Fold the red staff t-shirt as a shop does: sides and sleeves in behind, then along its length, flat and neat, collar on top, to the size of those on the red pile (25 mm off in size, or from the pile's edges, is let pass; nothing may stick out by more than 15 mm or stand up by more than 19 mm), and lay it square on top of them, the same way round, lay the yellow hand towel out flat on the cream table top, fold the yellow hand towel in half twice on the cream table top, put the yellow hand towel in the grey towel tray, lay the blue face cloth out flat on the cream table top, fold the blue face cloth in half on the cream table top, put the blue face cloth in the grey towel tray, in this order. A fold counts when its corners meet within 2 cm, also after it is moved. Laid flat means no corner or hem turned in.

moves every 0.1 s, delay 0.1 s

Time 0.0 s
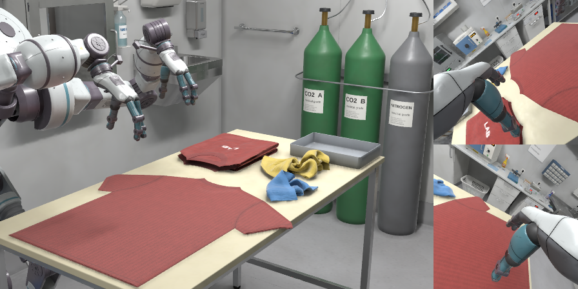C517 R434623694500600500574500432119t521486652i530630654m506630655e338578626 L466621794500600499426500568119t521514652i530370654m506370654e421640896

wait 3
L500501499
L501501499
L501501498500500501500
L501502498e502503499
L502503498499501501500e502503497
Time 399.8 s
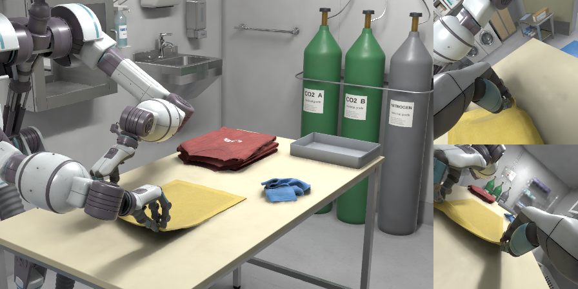C517 R462675639528588539551452571000t521548654i530565655m506563654e345625656 L421676683500600500559500581001t522456654i530434656m506435655e463640810

R494509492 L495509493
R495508493501500499500 L495507494
R496507494 L496506495
R498504497 L498504497
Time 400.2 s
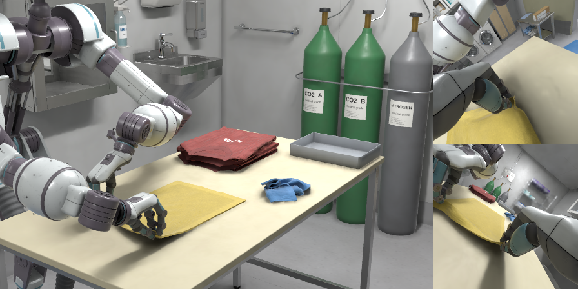C517 R460679636529587540551450570000t521548654i530565655m506563654e347626657 L419679680500600500559500581001t522456654i530434656m506435655e461642808

R499501499
hold
hold
hold
hold
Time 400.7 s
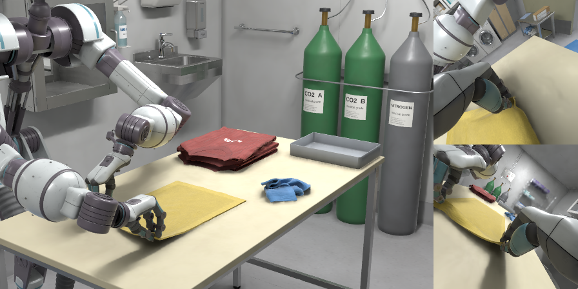C517 R459680636529587540551450570000t521548654i530565655m506563654e347626657 L419680679500600500559500581001t522456654i530434656m506435655e461642807

R500501500501500500500 L499501500
R501503499 L499502500e502499501
R501504499 L498504501499499501500e501500503
R500505498 L498505501e499503504
R500506498 L497505501499500501500
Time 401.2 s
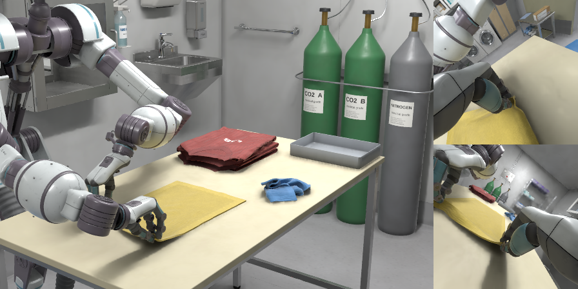C517 R459681635529586541551450570000t521548654i530565655m506563654e349626658 L418681679500600499558501581001t522456654i530434656m506435655e461642808

R501507498 L497505501
R501504498 L499504501
R501502499500499500500 L499503501
hold
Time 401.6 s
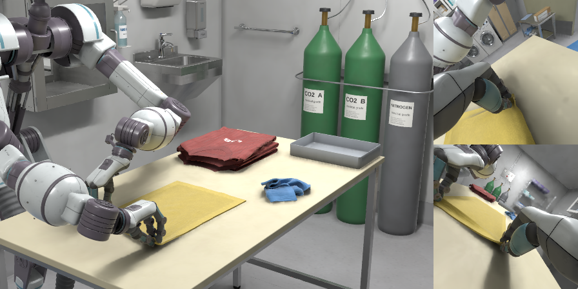C517 R460683635529586541551450570000t521548654i530565655m506563654e351626659 L418683680499600499558502581001t522456654i530434656m506435655e460644809

L499501500
R500500499
L499500500
hold
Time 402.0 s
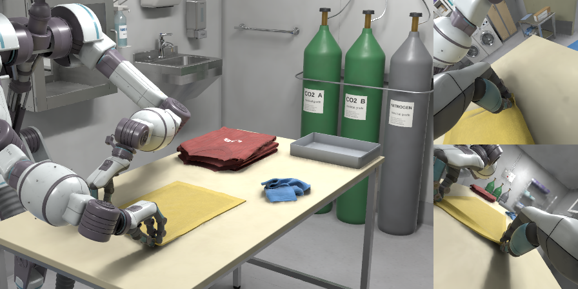C517 R460683634529586541550450570000t521548654i530565655m506563654e352626659 L417684680499600499558502581001t522456654i530434656m506435655e460644809

L500500500499499501500
L500501500
L499502501500500500500
L499502501
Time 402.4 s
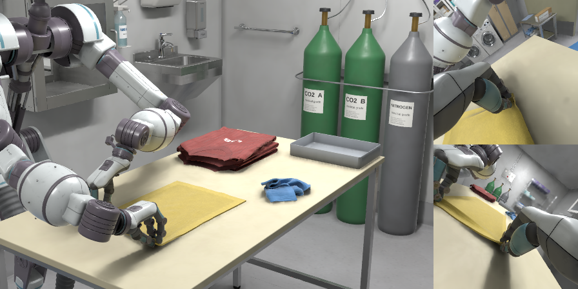C517 R460683635529586541550450570000t521548654i530565655m506563654e352626659 L417684680498600498558503582001t522456654i530434656m506435655e460644809

L499502500
L500502500
L500502500
hold
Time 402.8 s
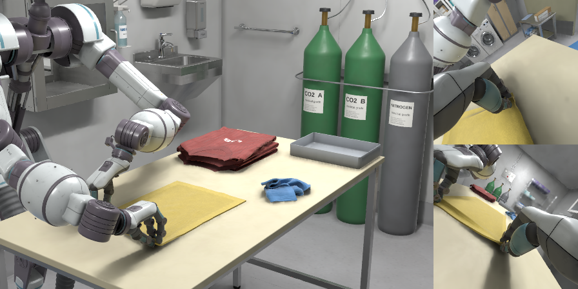C517 R460683634529586541550450570000t521548654i530565655m506563654e352626659 L417685680499600498558503581001t522456654i530434656m506435655e460645809

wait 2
L499501500t501483495i500511496m500503498
L498501499t500499498i500491501m499490500
L498501497t500515499i500481500m500478500
L498500497t500521500i499477499
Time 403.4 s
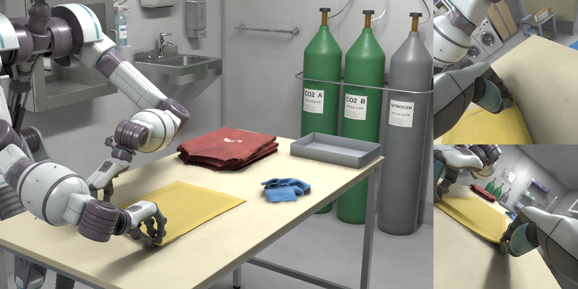C517 R460683635529586541550450570000t521548654i530565655m506563654e352626659 L417685680499600498558502581005t521455653i530431656m506429655e459645809

L498500497t500521500i500479498m500483499
L499500497t500515499
L499500497t500509499i500496500m500496500
L498500497i500501500
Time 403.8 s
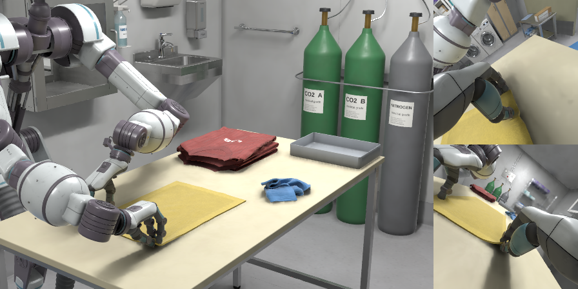C517 R460683634529586541550450570000t521548654i530565655m506563654e352626659 L416685678499600498558502581050t521479653i530407654m506409654e459645808

L498501497t500499500
L498501497t500492500
L498502497t501485499i500504499m500502499
L498502497t501481498i500508499m500504499
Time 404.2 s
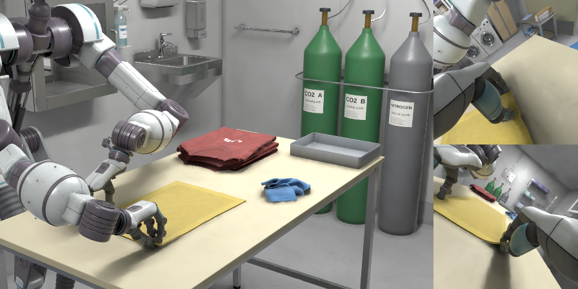C517 R460683634529586541550450570000t521548654i530565655m506563654e352626659 L415685677499600498558502581048t521477653i530408654m506409654e458645806

L498502497t501485498i500508499m500505499
L498502497t500493499i500504500
L498501497t500500501m500503500
L498501497t500503501
